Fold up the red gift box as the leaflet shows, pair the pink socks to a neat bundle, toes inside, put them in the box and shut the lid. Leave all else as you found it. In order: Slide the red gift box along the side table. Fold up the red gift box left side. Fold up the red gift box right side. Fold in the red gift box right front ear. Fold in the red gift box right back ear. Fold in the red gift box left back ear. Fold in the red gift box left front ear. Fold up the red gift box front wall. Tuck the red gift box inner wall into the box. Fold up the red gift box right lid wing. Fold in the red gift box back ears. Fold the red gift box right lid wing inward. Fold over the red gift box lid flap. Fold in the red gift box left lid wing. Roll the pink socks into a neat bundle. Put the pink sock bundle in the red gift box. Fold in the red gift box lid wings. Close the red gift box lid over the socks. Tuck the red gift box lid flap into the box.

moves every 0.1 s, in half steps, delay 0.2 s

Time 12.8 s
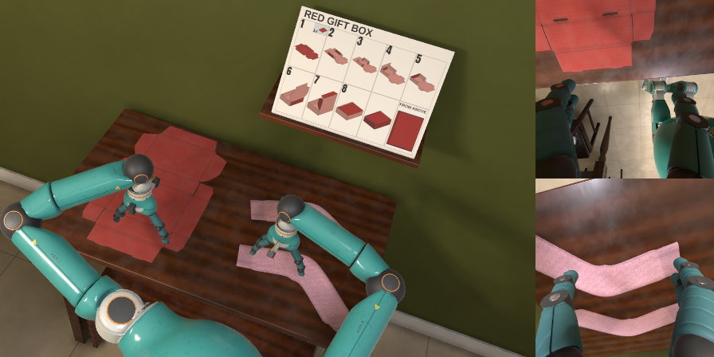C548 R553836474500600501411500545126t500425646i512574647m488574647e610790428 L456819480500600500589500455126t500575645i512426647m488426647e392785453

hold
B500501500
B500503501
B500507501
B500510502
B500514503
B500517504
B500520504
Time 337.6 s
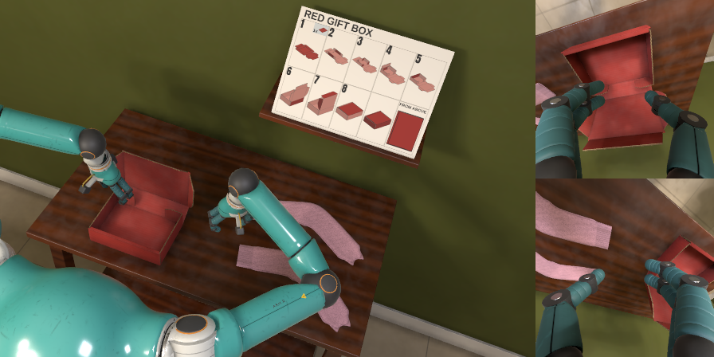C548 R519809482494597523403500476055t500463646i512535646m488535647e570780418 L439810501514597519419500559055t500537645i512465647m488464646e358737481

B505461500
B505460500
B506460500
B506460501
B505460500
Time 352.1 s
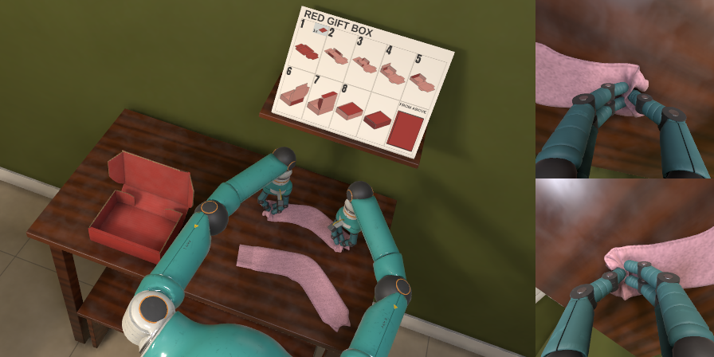C548 R607857509500600500439500579000t500493646i512507647m488507647e623812438 L554859536500600500400500498000t500512645i512497646m488497646e503804481

R495474482504502495500 L496476486506502502500t500471482
R494468477504502495500 L497470482506502500500m500523486
R495468475504502493500 L498468480508502500500
R495468475507504492500e523484486 L498470480508502500500
R495470475507504492500e526476483 L498472479508502500500
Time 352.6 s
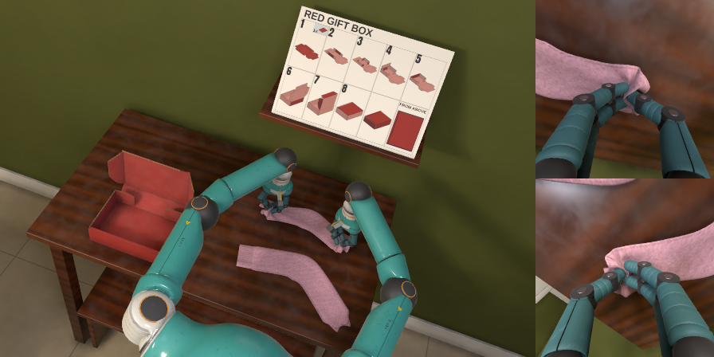C548 R606852506504600502440500580000t500493646i512507647m488506646e627811436 L554854533500600504400500499000t500510645i512498645m488499646e495803483

R496472472506502494500e526470485 L499472477508502500500
R496474472504502493500e524466482 L499472477508502500500
R496470472504502493500e522462482 L501470477508502500500
R496472472504504495500e520462483 L501472477508504500500
R498470472504504495500e514464488 L503472478506504500500
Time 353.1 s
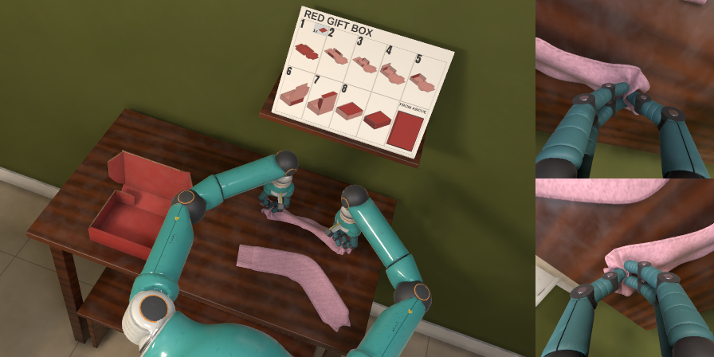C548 R605844499511599508442500581000t500493646i512507647m488506646e634804431 L553846527500599513400500501000t500510645i512498645m488498646e487800485

R500470473502504494500e512470487 L502470480506504500500
R502470473502504494500e513464483 L504470478506504500500
R502470473504504495500e513466483 L504472478506504500500
R500472471503504497500e513470483 L507474477506504500500
R503476470502504494500e512468481 L507474477506504500500e500496500
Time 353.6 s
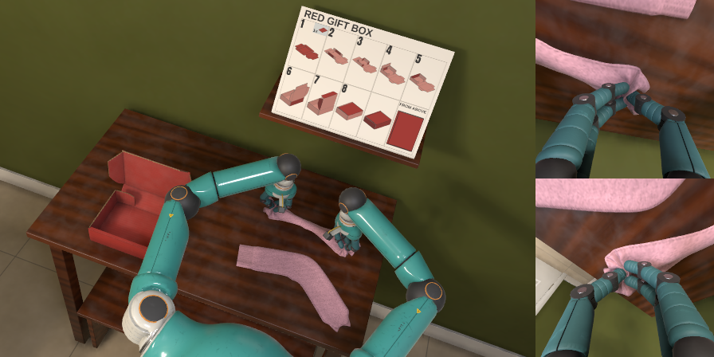C548 R604836491518598511445500583000t500494646i512507647m488506646e638795427 L553838522501598520400500505000t500510645i512498645m488498646e483796486

R505478468502504494500e513468479 L509474476504504499500e501482498
R506482466501504496500 L513480472504506499500
R507486462501506498500 L515482471504506499500
R509488463501506498500e516476474 L519488472502506501500
R510490467501506498500e514474475 L518490476502506501500
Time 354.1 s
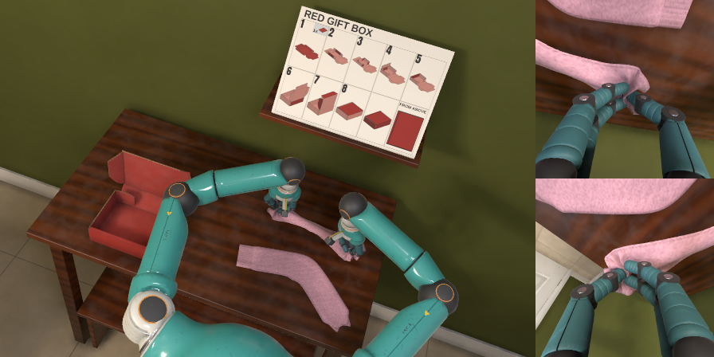C548 R605830483522597513448500585000t500494646i512507647m488506646e642787421 L556831515502597525400500509000t500510645i512498645m488499646e483792485

R509494476e513484479 L515494479
R505498485500502500500 L508498488500502500500
R502498494500502500500 L504500495500502500500
R501500498
hold
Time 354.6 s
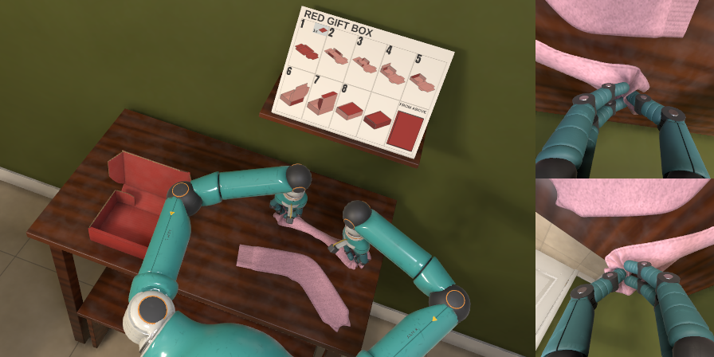C548 R607828475524596513452500588000t500494646i512507647m488506646e645783416 L560829509503596527401500513000t500510645i512498645m488499646e485791485

hold
R497502495 L497502497
R493502489 L493502489
R488504484499500502500 L486504483498500499500
R484506478 L484508478
R482510476497500503500 L484510476498500501500e479496502
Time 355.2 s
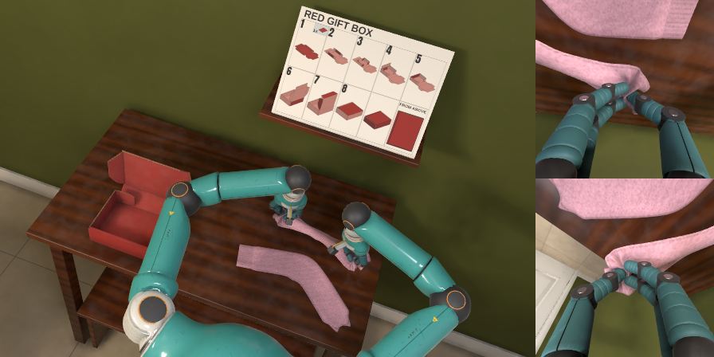C548 R607828474524596513452500588000t500494646i512507647m488506646e646783415 L559829508503596527401500514000t500510645i512498645m488499646e484791485

R484512476e503502497 L484512476496500501500e479484500
R485514479 L485514479496500501500e481492501
R485514481499500504500 L485514481e483500501
R487522481496500505500 L487522481496500501500
R488520484 L488520484494500500500
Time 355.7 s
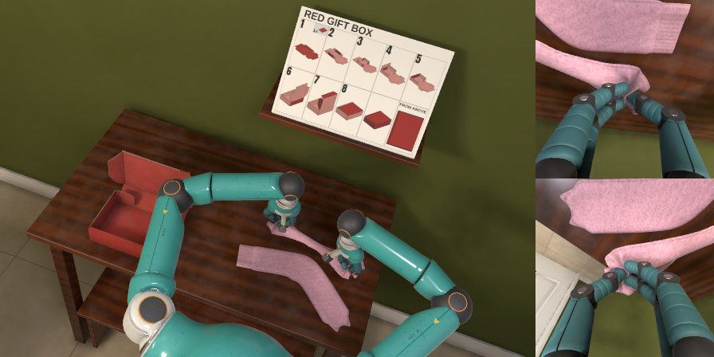C548 R602830468522597512452500588000t500494646i512507647m488506646e647784415 L555831502503597525401500513000t500510645i512498645m488499646e479790486

R490524484497500503500 L489524486493500502500
R489524486496500505500 L489526486
R491524487496500505500 L489526486496500501500
R491524487498500506500 L489524486494500500500
R490524484498500506500 L489524486494500500500
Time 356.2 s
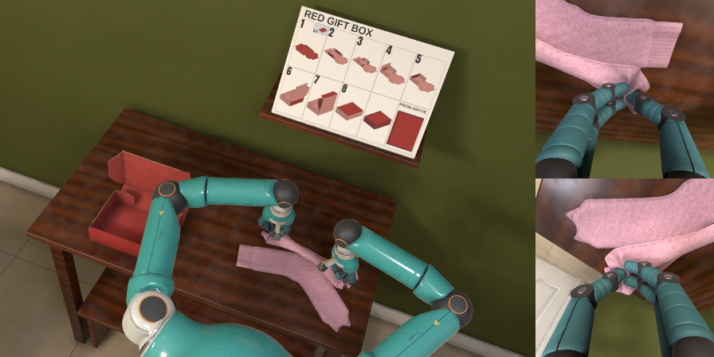C548 R599837463518598509452501588000t500494646i512507647m488506646e648787414 L551839497502598520401500513000t500510645i512498645m488499646e475794486

R490524484496500505500 L489524486494500500500
R490524484496500505500 L489524486493500502500
R490524484496500507500 L489526486491500502500
R491524487496500507500 L491526487491500502500
R491524489496500507500 L491526487491500502500
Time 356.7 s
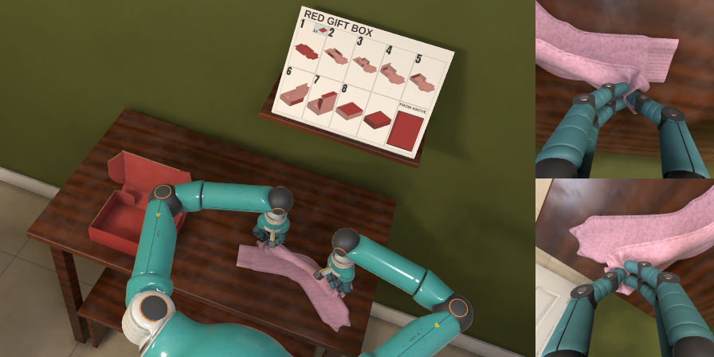C548 R596843460514599507452500588000t500494646i512507647m488506646e649790413 L548844494502599515401500513000t500510645i512498645m488499646e472798486

R493526488496500507500 L491526489491500502500
R493526488495500509500 L492526491491500502500
R493528489495500511500 L494528492489500501500
R494526492495500511500 L494528492489500501500
R497522495496500507500 L495524494491500502500
